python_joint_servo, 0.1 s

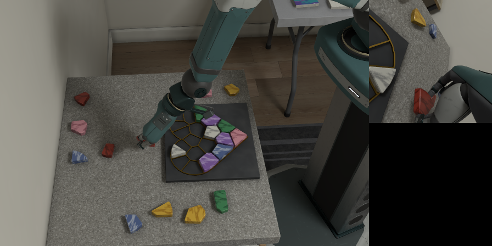R joints 9 52 110 -24 -54, 618 -109 62, 19 -53 -83, 84 52 -14, 24, tips 15 20 124, 15 73 125, 6 44 63. Torso joints 787. Base. Camera 830 651 1063, -25 -59 -77, -92 39 0
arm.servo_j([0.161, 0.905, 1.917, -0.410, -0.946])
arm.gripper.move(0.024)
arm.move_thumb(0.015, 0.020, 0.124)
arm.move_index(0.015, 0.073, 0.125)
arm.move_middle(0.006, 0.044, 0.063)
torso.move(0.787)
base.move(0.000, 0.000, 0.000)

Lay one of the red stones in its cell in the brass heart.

arm.servo_j([0.064, 0.840, 2.037, -0.385, -0.963])
arm.gripper.move(0.009)
arm.move_thumb(0.016, 0.030, 0.122)
arm.move_index(0.016, 0.063, 0.123)
